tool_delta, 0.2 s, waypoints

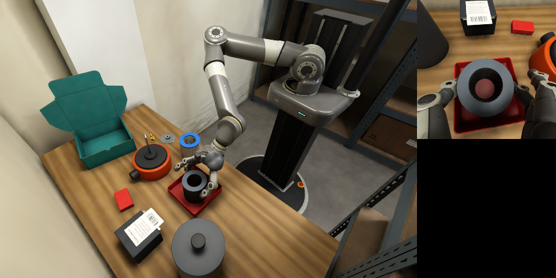R -51 731 459, -50 78 -37, -60 -1 80, 93, tips 0 -61 176, 30 95 176, 0 55 178, -30 99 175. Base. Camera 811, 0 72 70, 100 -1 0

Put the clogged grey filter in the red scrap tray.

R499500500500500500499t500498500i500500500m500500500r500500500 B500500500
